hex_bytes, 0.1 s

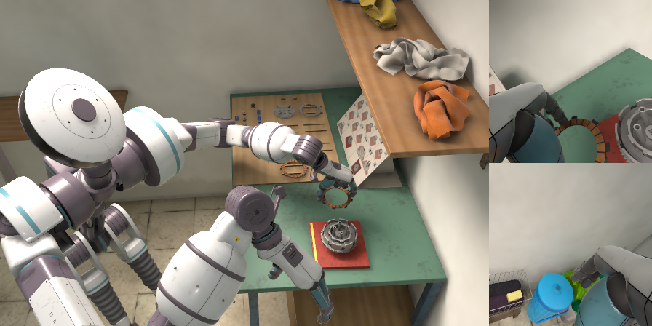R 84 893 507, 0 100 0, 75 0 -66, 119, tips 21 -14 152, 30 130 154, 6 130 155. L 285 1218 1077, 0 100 0, -99 0 -12, 69, tips 22 3 153, 22 -118 155, 8 -56 79. Base. Camera 1351, -3 69 72, 100 4 0

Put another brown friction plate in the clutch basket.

8008008008008008000008008008008008008008008008008D78017EB7FA8038E28B7800800800800800800800800800800800800
